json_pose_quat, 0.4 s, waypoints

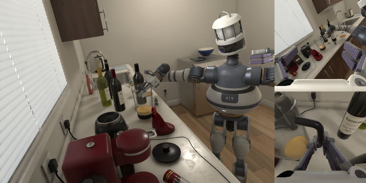R 345 -482 1048, 68 -50 -54, -61 -79 -3, 13. L 266 98 1249, 11 -99 -7, -90 -7 -43, 120. Camera 1193 120 1451, -76 -55 -35, -54 83 -15
{"right": {"position": [0.345, -0.482, 1.048], "rotation": [0.143, 0.828, -0.289, 0.459], "gripper": 0.013}, "left": {"position": [0.266, 0.098, 1.249], "rotation": [0.332, 0.422, -0.597, 0.596], "gripper": 0.120}}

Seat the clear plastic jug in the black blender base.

{"right": {"position": [0.433, -0.491, 1.180], "rotation": [0.133, 0.819, -0.303, 0.469], "gripper": 0.000}}
